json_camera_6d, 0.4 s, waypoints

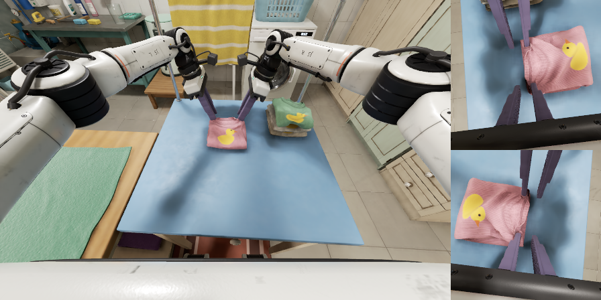R 64 -142 609, -33 57 75, 4 -79 61, 24. L -51 -146 610, 33 59 74, -4 79 -61, 24. Base. Head 0 52. Camera 1227, 0 -61 -79
{"right": {"position": [0.064, -0.142, 0.609], "rotation": [-0.945, -0.230, -0.233, 0.040, -0.788, 0.614], "gripper": 0.024}, "left": {"position": [-0.051, -0.146, 0.610], "rotation": [0.944, -0.168, -0.284, -0.045, 0.788, -0.614], "gripper": 0.024}, "base": [0.000, 0.000, 0.000], "head": [0.001, 0.909]}

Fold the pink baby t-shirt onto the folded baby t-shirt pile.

{"right": {"position": [0.064, -0.163, 0.584], "rotation": [-0.945, -0.229, -0.234, 0.040, -0.789, 0.613], "gripper": 0.027}, "left": {"position": [-0.050, -0.166, 0.585], "rotation": [0.944, -0.167, -0.283, -0.045, 0.789, -0.613], "gripper": 0.028}, "base": [0.000, 0.000, 0.000], "head": [0.001, 0.909]}
